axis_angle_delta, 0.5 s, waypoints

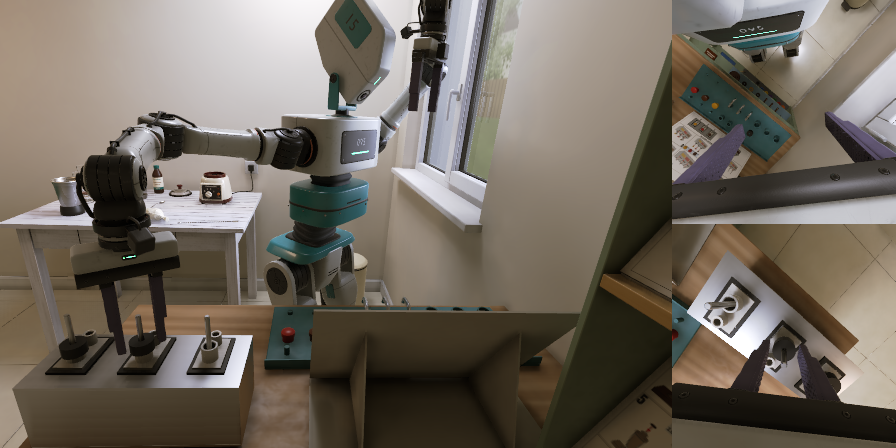R 215 -733 171, 0 0 -100, -31 -95 0, 45. L 320 40 546, 0 0 -100, 0 100 0, 128. Base. Camera 720 -933 539, -54 78 -33, 81 59 5

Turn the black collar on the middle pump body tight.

right position: 0.1 0.0 0.0; rotation: 0.00 0.00 1.00 40.4
left position: 0.0 0.0 0.0
base: 0.0 0.0 0.0
